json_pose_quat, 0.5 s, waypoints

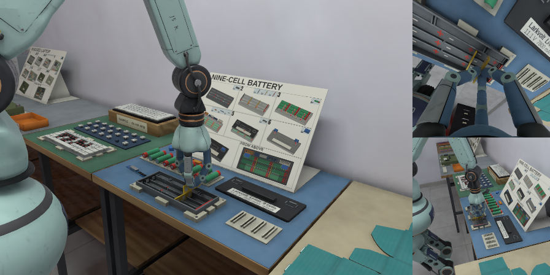R 340 -148 64, 0 -2 -100, 5 -100 2, 1, tips 0 -10 147, 6 5 146, -6 5 146. Base. Camera -168 -658 442, 69 63 -34, 68 -73 2
{"arm": {"position": [0.340, -0.148, 0.064], "rotation": [0.008, 1.000, 0.023, 0.000], "gripper": 0.001, "thumb": [0.000, -0.010, 0.147], "index": [0.006, 0.005, 0.146], "middle": [-0.006, 0.005, 0.146]}, "base": [0.000, 0.000, 0.000]}

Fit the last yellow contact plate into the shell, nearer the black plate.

{"arm": {"position": [0.327, -0.060, 0.049], "rotation": [0.003, 1.000, 0.027, 0.002], "gripper": 0.000, "thumb": [0.000, 0.001, 0.142], "index": [-0.002, -0.002, 0.140], "middle": [0.001, -0.002, 0.141]}}
